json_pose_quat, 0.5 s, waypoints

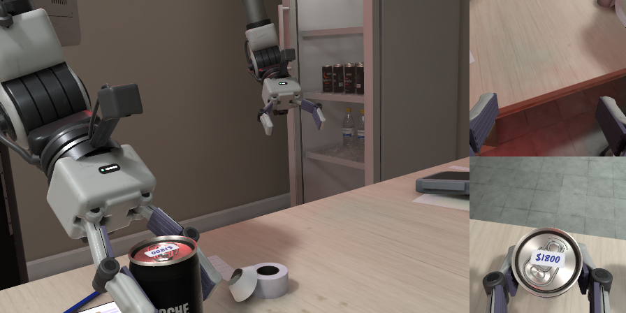R 576 -644 127, 65 -43 -62, -56 -83 0, 51. L 614 47 132, 34 -75 -57, -91 -41 -1, 96. Camera 706 -997 311, -20 96 -21, 98 19 -6
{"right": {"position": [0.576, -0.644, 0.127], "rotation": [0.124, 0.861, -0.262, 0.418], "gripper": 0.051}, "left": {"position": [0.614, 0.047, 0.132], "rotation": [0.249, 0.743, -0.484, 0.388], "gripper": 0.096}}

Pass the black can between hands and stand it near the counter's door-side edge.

{"right": {"position": [0.576, -0.644, 0.102], "rotation": [0.127, 0.861, -0.262, 0.418], "gripper": 0.042}, "left": {"position": [0.614, 0.047, 0.133], "rotation": [0.250, 0.743, -0.485, 0.389]}}
